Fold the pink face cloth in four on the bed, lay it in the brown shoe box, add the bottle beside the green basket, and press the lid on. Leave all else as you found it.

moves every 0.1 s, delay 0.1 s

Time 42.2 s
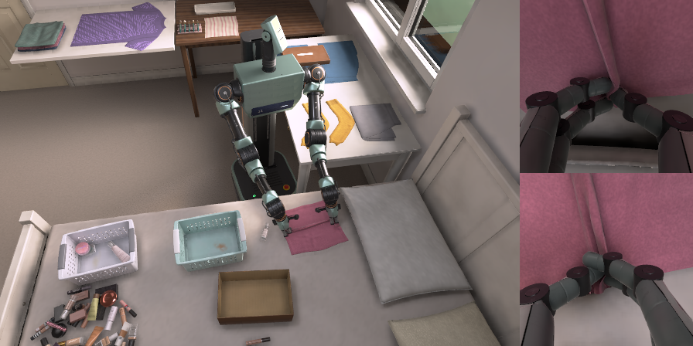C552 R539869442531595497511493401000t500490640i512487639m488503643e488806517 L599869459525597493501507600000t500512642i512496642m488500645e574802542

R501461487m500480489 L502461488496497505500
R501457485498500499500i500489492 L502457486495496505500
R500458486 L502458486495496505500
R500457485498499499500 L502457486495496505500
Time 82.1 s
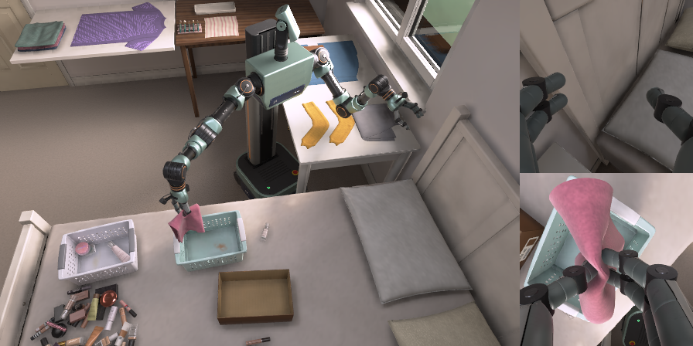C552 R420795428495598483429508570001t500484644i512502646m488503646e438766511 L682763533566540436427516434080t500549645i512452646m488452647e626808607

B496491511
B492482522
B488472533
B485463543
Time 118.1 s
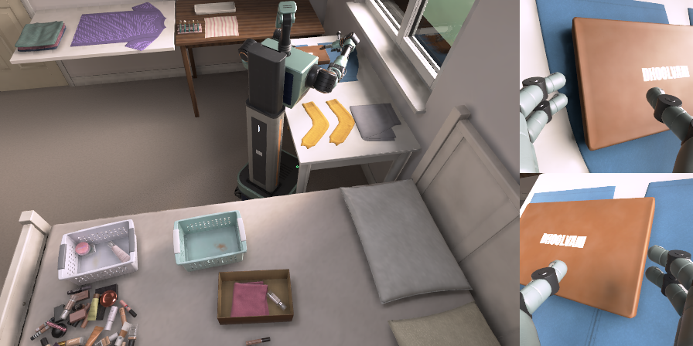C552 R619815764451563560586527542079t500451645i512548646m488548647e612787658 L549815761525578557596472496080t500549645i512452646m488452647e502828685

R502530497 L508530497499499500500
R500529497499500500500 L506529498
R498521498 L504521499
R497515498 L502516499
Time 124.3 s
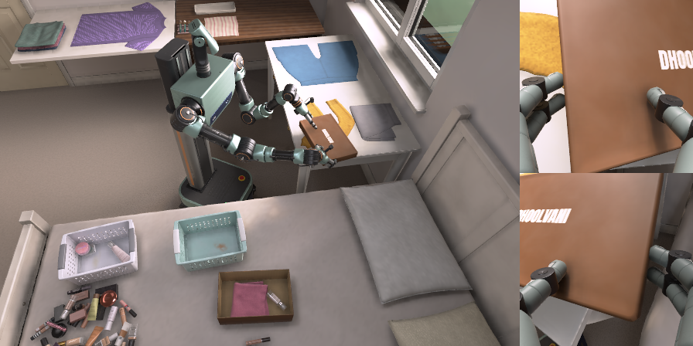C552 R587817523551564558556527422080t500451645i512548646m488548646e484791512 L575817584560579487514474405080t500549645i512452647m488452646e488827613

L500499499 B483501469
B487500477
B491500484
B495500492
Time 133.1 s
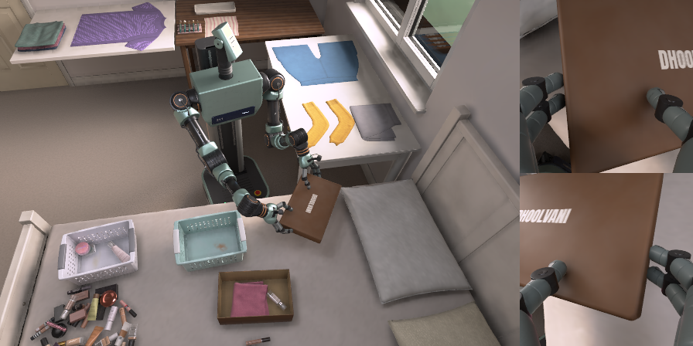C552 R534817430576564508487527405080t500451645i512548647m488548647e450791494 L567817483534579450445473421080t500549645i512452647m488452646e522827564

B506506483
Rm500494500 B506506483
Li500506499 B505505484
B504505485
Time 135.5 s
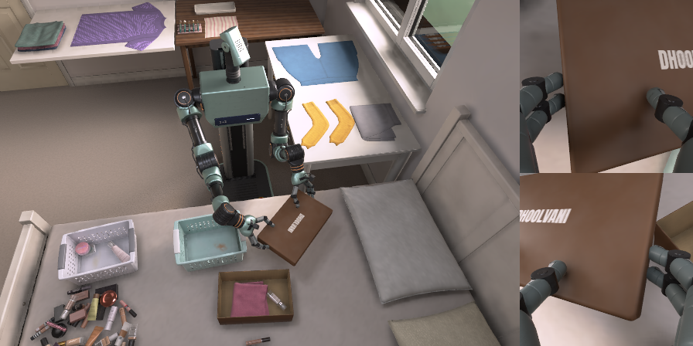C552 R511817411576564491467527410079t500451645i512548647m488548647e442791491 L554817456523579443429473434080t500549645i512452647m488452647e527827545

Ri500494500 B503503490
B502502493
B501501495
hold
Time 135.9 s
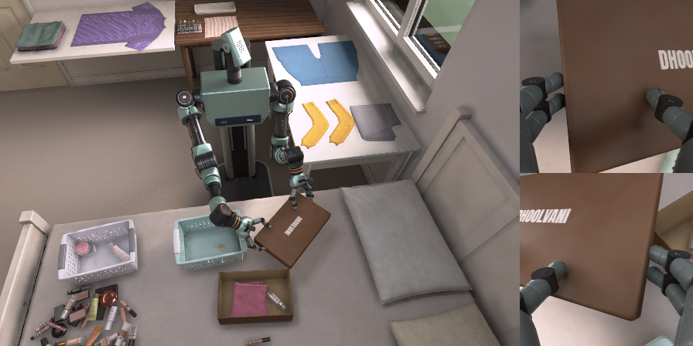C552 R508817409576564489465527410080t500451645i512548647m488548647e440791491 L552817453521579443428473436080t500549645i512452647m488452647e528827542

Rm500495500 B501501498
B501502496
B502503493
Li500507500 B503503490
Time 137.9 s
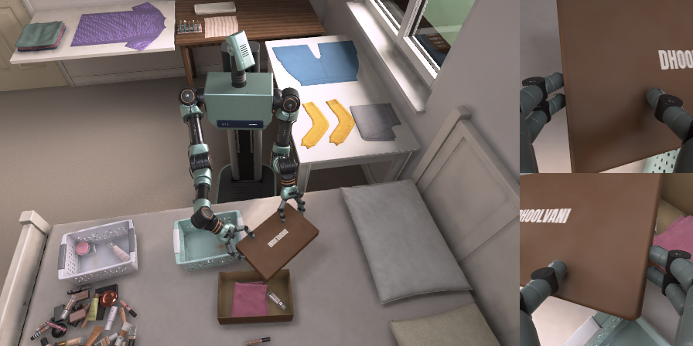C552 R488817399574564478451527417080t500451645i512548646m488548647e434791491 L538817436512579440419473448080t500549645i512452647m488452646e528827527

B502503492
B504504488
B505505486
B505505485
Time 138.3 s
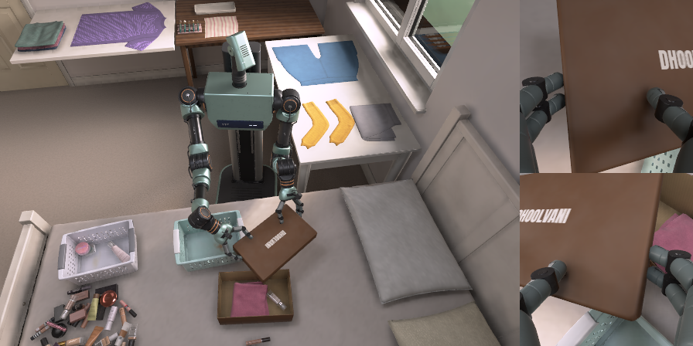C552 R485817398573564476449527418080t500451645i512548646m488548647e434791491 L536817433511579440418473450080t500549645i512452647m488452647e528827525

B505505484
B504504485
B503504488
B502503493
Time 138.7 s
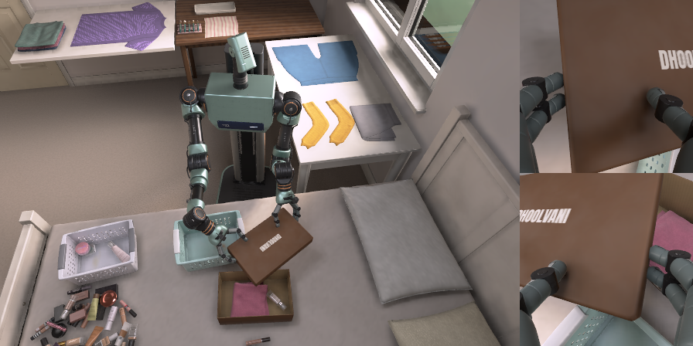C552 R479817396572564473446527420080t500451645i512548646m488548647e432791491 L532817429508579440415473454080t500549645i512452647m488452647e528827521

hold
hold
hold
R499498501500500500500 L499498500500501500500i500506500
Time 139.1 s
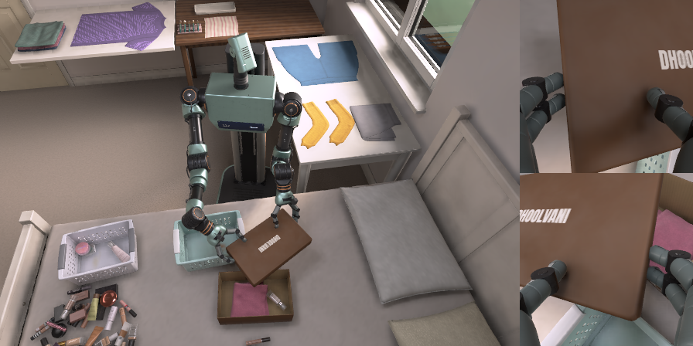C552 R478817395572564472445527421080t500451645i512548646m488548647e432791491 L531817428508579440415473454080t500549645i512452647m488452647e528827520

R498495499500503500500m500494499 L499495491500503500500
R496490496500506499500 L497491480499507501500
R493485492500509499500i500495501 L496485468499511501500
R489482488500512499500m500495500 L496481460499514501500m500506500
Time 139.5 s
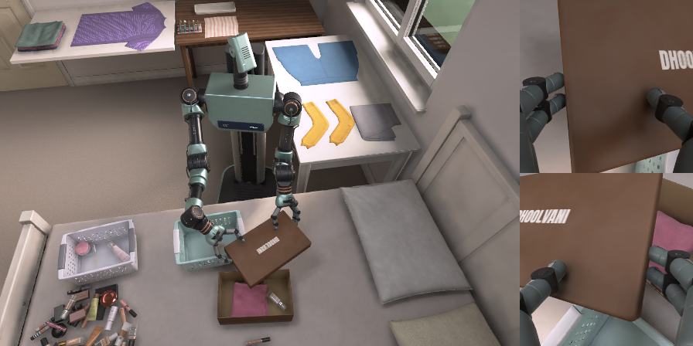C552 R476815393570564468440527424079t500451645i512548646m488548646e431791491 L531816423504579439413473459080t500550645i512452647m488452647e531825516

R488479486500514499500 L496479454499515501500
R488478486500515499500m500494501 L495478452499516501500
R489477485500515499500i500493500 L494477450499517501500
R491478485500515499500 L493477451499517501500
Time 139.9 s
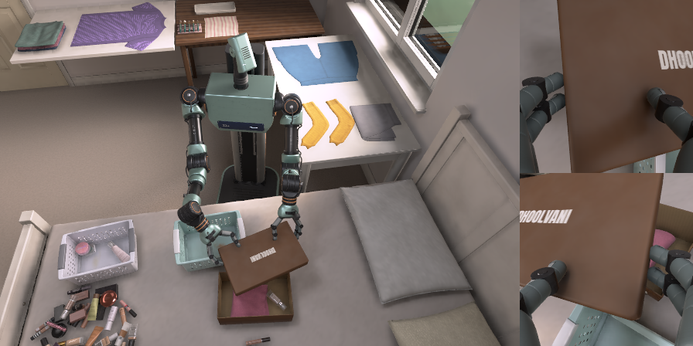C552 R470808387562564454426527438080t500451645i512549647m488549646e431791491 L530808404492580440406473478080t500550645i512452647m488452647e540816500

R492477485500515499500 L493477450499517501500
R493477485500515499500 L492477449499516501500
R494479485499514500500m500493501 L491478452499515501500
R495480486499513500500i500493500 L490479457499514501500
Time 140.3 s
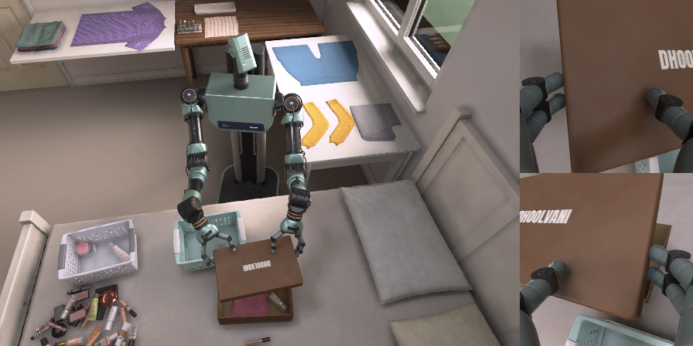C552 R465800380551564442415527456080t500451645i512548647m488548647e432788489 L527800384478580444404473499080t500550645i512452647m488452647e544800485

R498484490500510499500 L492483467498511501500
R499487493500507499500m500494500 L493487477498508501500
R501493497 L495492489499505500500m500506500
hold
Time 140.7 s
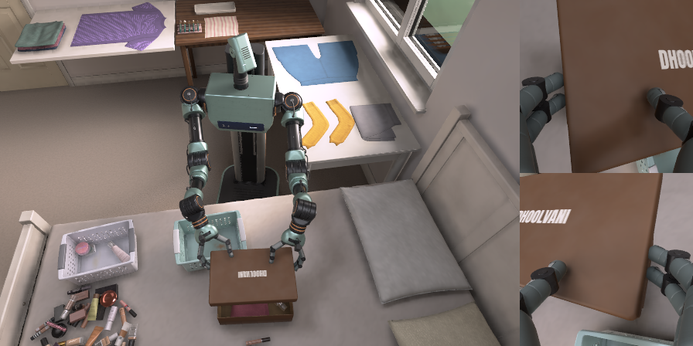C552 R463795375542564436409527467079t500451645i512548647m488548647e433784488 L525795371471579447404473512080t500550645i512452647m488452647e543784475

R503497502499500499500 L496497501
R503497502
Li500505500
hold
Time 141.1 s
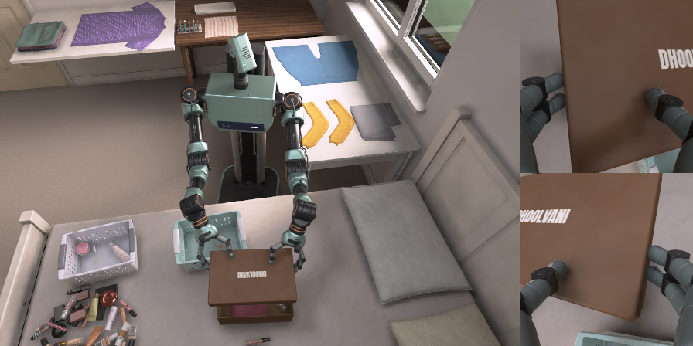C552 R463795375542564435409527468079t500451645i512547647m488547647e434784488 L525795371471580447404474513080t500550645i512452647m488452647e543782474

R502501501e499500498 L496502501e499502499
R502508502i500494500m500495500e499506498 L496508501e499508499
R503515502e500514499 L496515502e499515499
R503521501e500518499 L497521502e499521500
R503526501i500495500e500522499 L497526502e499524501
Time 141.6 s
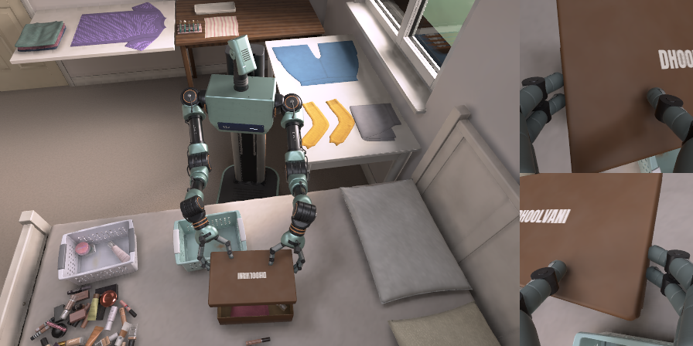C552 R463798375542564435409527468079t500451645i512547647m488547647e434788488 L525798371471579447404474513080t500550645i512452647m488452647e543785474

R503524501m500496500e499521499 L496523501e499522500
R502522502e500521499 L496522501e499522500
R502520502e500520499 L496520501e499521499
R503520502e500519499 L497520502e499521499
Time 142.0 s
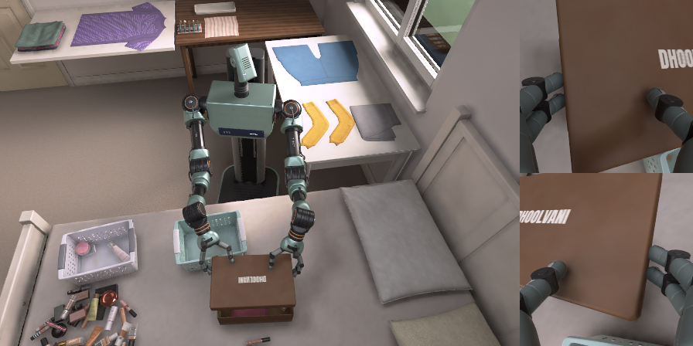C552 R463809375542564435409527468080t500451645i512548647m488548647e434798488 L525809371471579447404474513080t500550645i512452646m488452647e543795475

R503519502e500518498 L497518501e499519499
R503520502e500519499 L497519502e499520499
R502521502e499519499 L496520501e499521499
R502519501i500495500e499518498 L496519501e499520499
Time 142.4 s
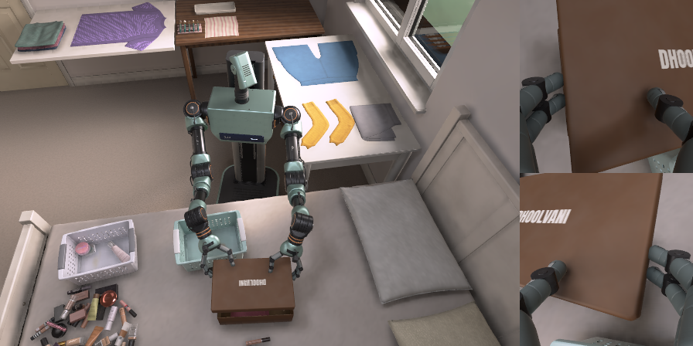C552 R463818375542564435409527468080t500451645i512548647m488548647e434807488 L525818371471579447404474513080t500550645i512452647m488452647e543805475

R502519501e499519498 L496519501e499520499
R503518502e500519498 L497517502e499520499
R503514502e500517498 L497514502e499518498
R503507502e500509498 L497506501e499510498
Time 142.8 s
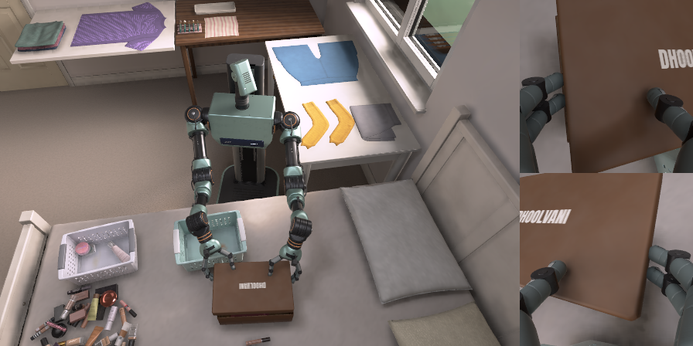C552 R463827375542564435409527468080t500451645i512548647m488548647e434816488 L525827371471579447404474513080t500550645i512452647m488452647e543814474

hold
hold
hold
hold
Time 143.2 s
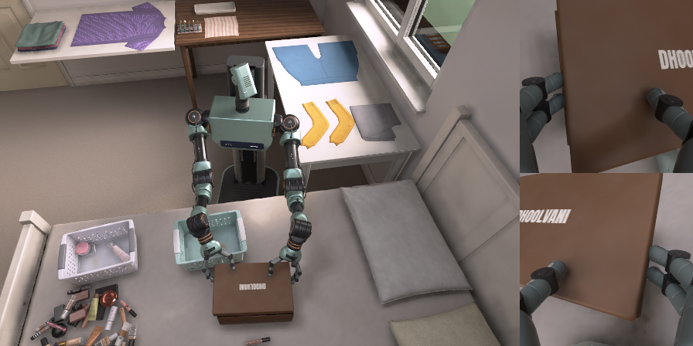C552 R463829375542564435409527468080t500451645i512548647m488548647e434819488 L525829371471579447404474513080t500550645i512452647m488452647e543816474

hold
R504501502497499498500i500495500 L495498503497501500500
R505503503495498496500 L493498504494501499500
R504506504492498495500 L493498506492501498500
R503507504491499495500 L493498506491501498500
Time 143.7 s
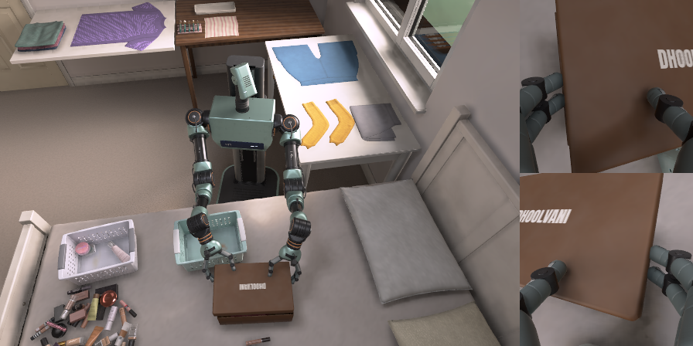C552 R464830375543561433410527467081t500451645i512549646m488549646e434822489 L525829371472578444404475514081t500550645i512451646m488451646e543819475

R504510504493499496500 L495502505493501498500
R505510502495499497500i500493500m500493500 L496506503496501499500i500508501
R504512501i500492500 L496510501498501500500
R505513501m500492500 L496512500
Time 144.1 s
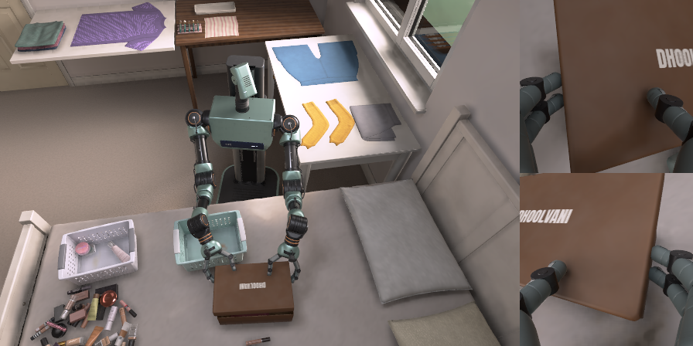C552 R464834376546552428411528464081t500451645i512550646m488550646e434829493 L525830372474573437403480516082t500550645i512450646m488451646e542826479

R506508499 L498509499m500508500
R508503497i500491500 L500504498i500509500m500509500
R509499496m500492500 L501501497
R510499497 L501500496i500510500
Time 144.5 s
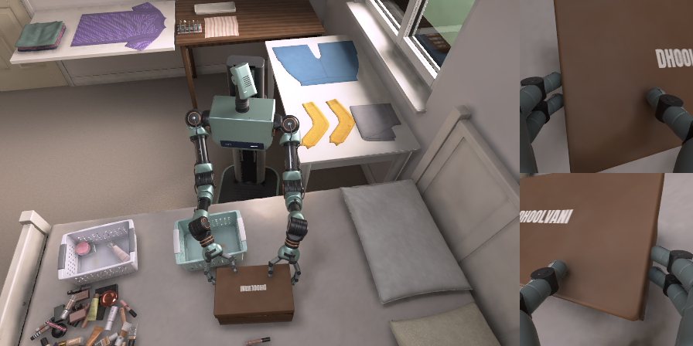C552 R464839375546552428411528464081t500451645i512549646m488549646e434830494 L526834371475573437403481517082t500549645i512450647m488451646e543828480

R509498498500499502500i500491501m500492501 L500505498500501504500m500509501
R508498499501499504500m500491501 L500510499501501506500m500509501
R508499499504498503500i500490501 L499513499504500506500i500510500m500510501
R507502499507498502500 L498509498507500504500
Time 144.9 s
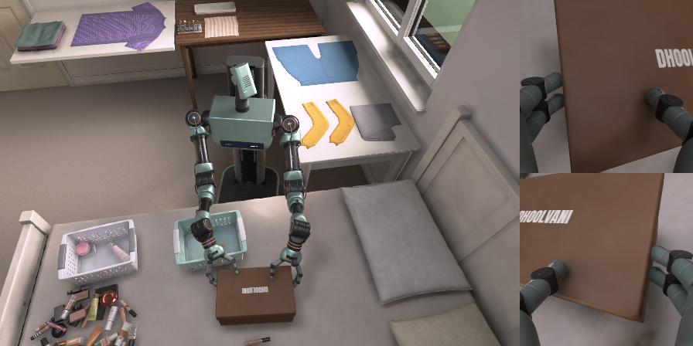C552 R466839373544554428410525464081t500451645i512549646m488549646e435828493 L527837370472573437404477517081t500549645i512451647m488451647e545827479

R505502499507499500500 L496505498507501503500
R504501500506499500500m500490500 L495502499505501502500m500510500
Ri500489500 L495500500503501501500i500510500
R504497501501499499500
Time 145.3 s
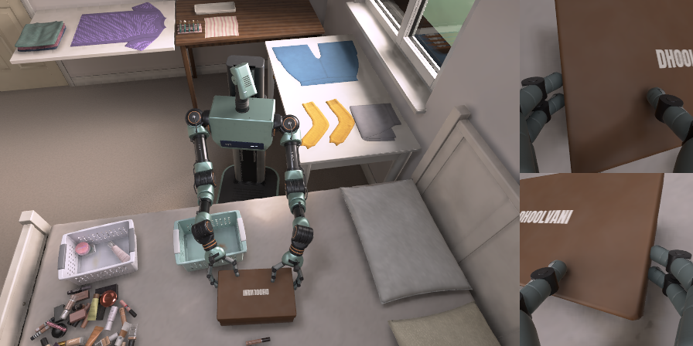C552 R467841373542561433410526466080t500451645i512549647m488549646e435822489 L528841369470577444405473514081t500549645i512451647m488451647e545823477

Li500510499
Rm500491501
R505499502 L494499502
R506505502500499498500 L493503502
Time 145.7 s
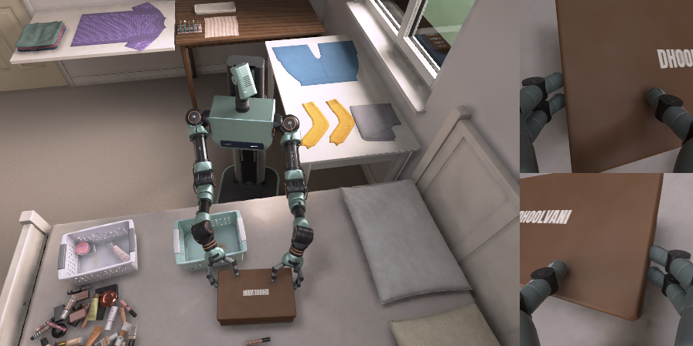C552 R466841372542562434409526467080t500451645i512548647m488548646e435821489 L528841369470578445405473514080t500550645i512452646m488452647e545821476

R508511501 L492508501500501500500
R507512501 L492509501i500510500
R507509502500498498500 L492508501m500510500
R507507503m500490500 L493507502
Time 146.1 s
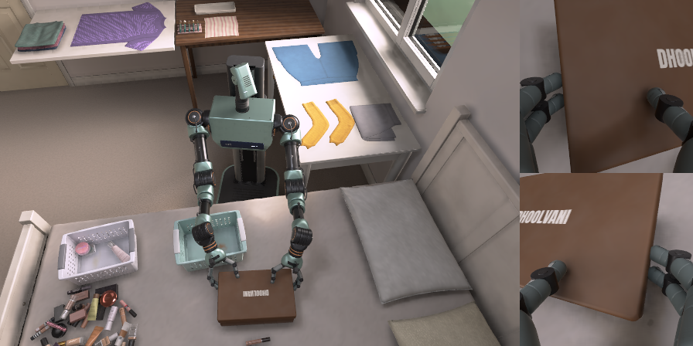C552 R467845372542562434409527467081t500451645i512549647m488549647e435822489 L528844369471578445404475513081t500550645i512451646m488451647e544823477

R507509502 L493508501
R507508502i500489500 L493508501m500511500
Rm500490500 Lt500499501i500511501
hold
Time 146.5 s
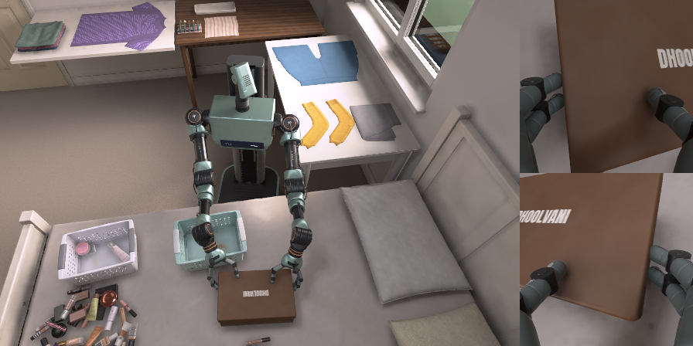C552 R466845372542561433409526466080t500451645i512548646m488548647e434822489 L528845369471578444404474514082t500550645i512451646m488451646e545823477

Lt500498501i500511501
L493507501
R508502502 L493502501
R508496502 L493496501
R508491502i500490500 L492491501t500497500m500511500
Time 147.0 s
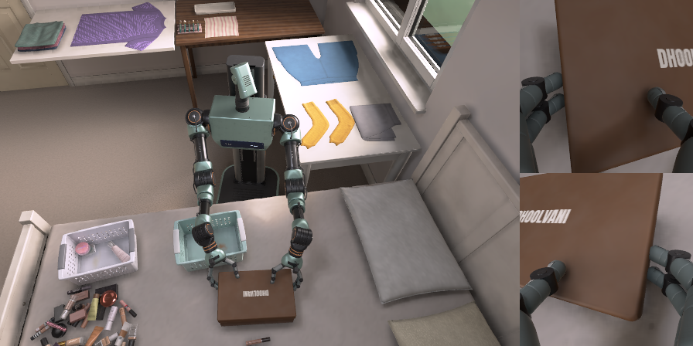C552 R466845372542561433409526467080t500451645i512548646m488548646e434822489 L528845369471578444404474514081t500550646i512452647m488452646e545823477

R508487503 L493487501i500512500
R507487503 L493487502t500499500
hold
hold
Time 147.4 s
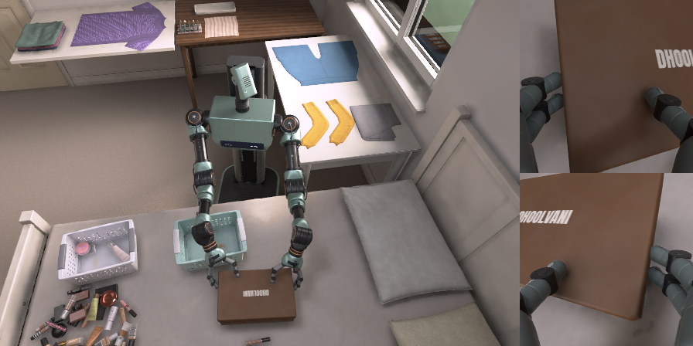C552 R467842372543562434410527467081t500451645i512549646m488549646e435822489 L528842369471578445404474513080t500548646i512451647m488451646e545822477

Lm500513500
Lt500500499i500513499
Li500514499
R507497502t500495500i500494501m500495501 L493497502t500507500i500507500m500507501
R507503502t500491500i500499502m500500502 L493502501t500511500i500503501m500502501
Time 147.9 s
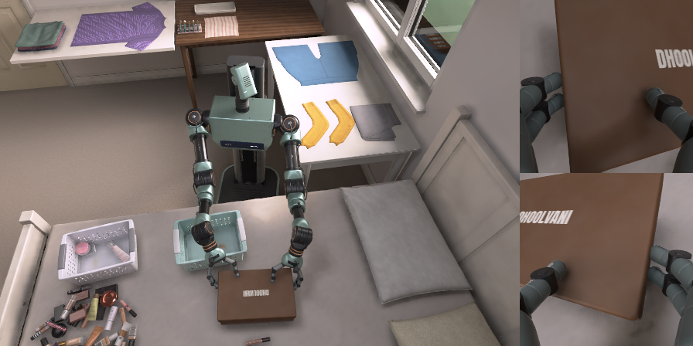C552 R467842372543562434410527467081t500451645i512549646m488549646e434821489 L528842369471578445404474513081t500549645i512451647m488451646e545822477

R506507502i500500501m500501502 L493507501t500508500i500502501m500501501
Ri500499501m500500501 Li500502501m500501501
R502501502i500498501m500498501 L496500502i500503501m500502501
R498499501i500499500m500499500 L500498502i500503501m500502501
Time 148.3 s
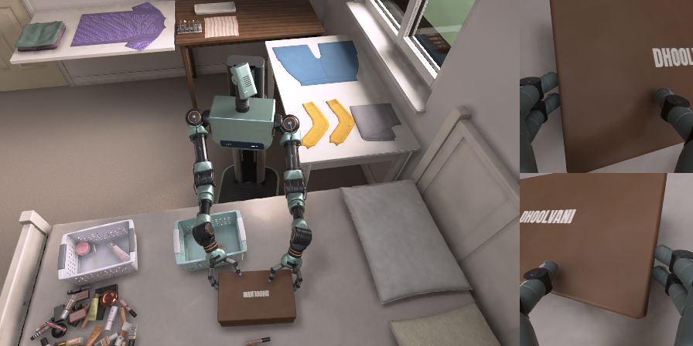C552 R468844372543561434410527466095t500442645i512554647m488555648e435822489 L527844369471578445404474514094t500558645i512446647m488446647e544822477

R494498501 L505497501i500503500
R492493501i500499500m500499500 L508493502i500502500m500502500
R491487503i500502499m500502499 L508487503i500499499m500498499
R491478505i500503499m500503499 L507478506i500496499m500496499
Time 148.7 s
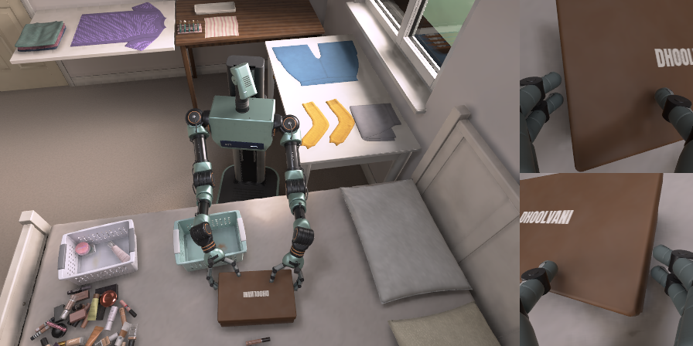C552 R466843372544561435410528466094t500442645i512553647m488554648e434822489 L529843369470578445405473514093t500558645i512448647m488448648e546822477

R491471508i500503499 L506470509i500496499m500496499
R492465514 L506464515
R492461520 L506460521i500498500
R492461523i500501500 L506461524m500499500
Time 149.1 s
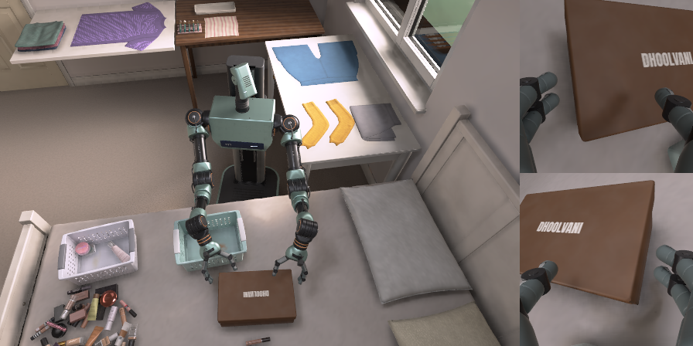C552 R462831376544561434410528466097t500442645i512556646m488556647e433823489 L532831373470578445405473514097t500558645i512444646m488444647e548821477

R492464521 L505465522
R494473517 L503473516
R496482511 L502481511
R498490506 L501490506
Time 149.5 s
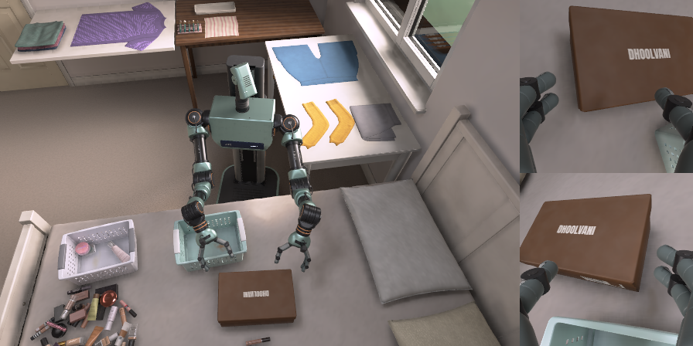C552 R460819384544561434410528466098t500442645i512557646m488556647e433824490 L534818381470578445405473514097t500558645i512443647m488443647e551821477

L500496503
hold
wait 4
L499498500
hold
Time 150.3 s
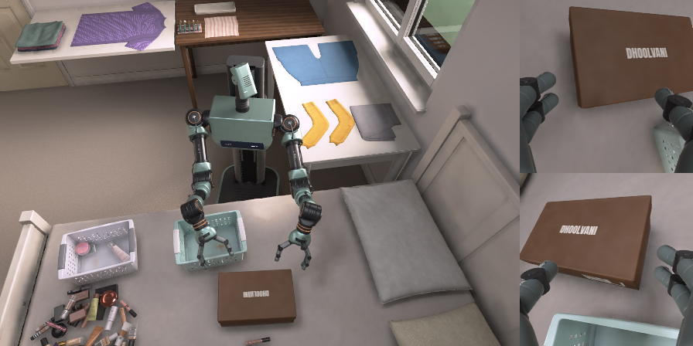C552 R459817385544561435410528465098t500442645i512557646m488556647e433824490 L534817382470578445405473514097t500558645i512443647m488443647e551820477

L499499501
hold
hold
hold
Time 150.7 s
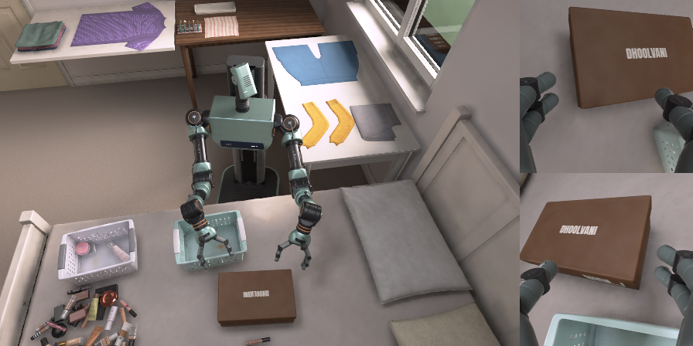C552 R459817385544561435410528465098t500442645i512557646m488556647e433824490 L534817382470578445405473514097t500558645i512443647m488443647e551820476

hold
hold
hold
hold
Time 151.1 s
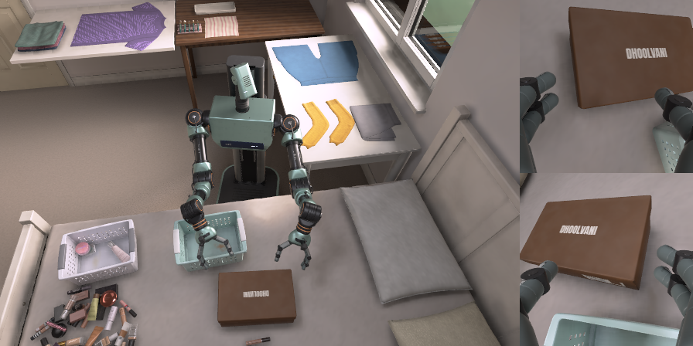C552 R459817385544561435410528465098t500442645i512557646m488556647e433824490 L534817382470578445405473514097t500558645i512443647m488443647e551820476

hold
hold
hold
hold
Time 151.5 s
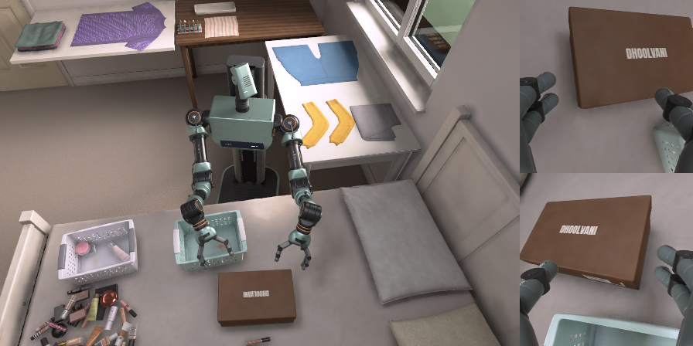C552 R459817385544561435410528465098t500442645i512557646m488556647e433824490 L534817382470578445405473514097t500558645i512443647m488443647e551820476

done
